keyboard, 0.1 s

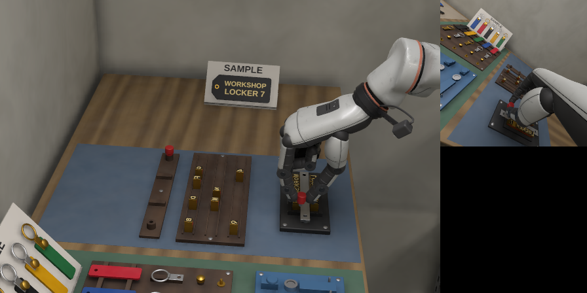R 163 729 1068, -9 100 1, -99 -9 11, 1, tips 21 50 175, 24 82 177, 9 64 89, -14 60 80, -31 59 72. Base. Camera 799, 1 51 86, 100 -3 0

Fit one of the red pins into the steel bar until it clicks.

> d2 f5 w1 x1 thumb 1 -1 1 ring -1 1 -1
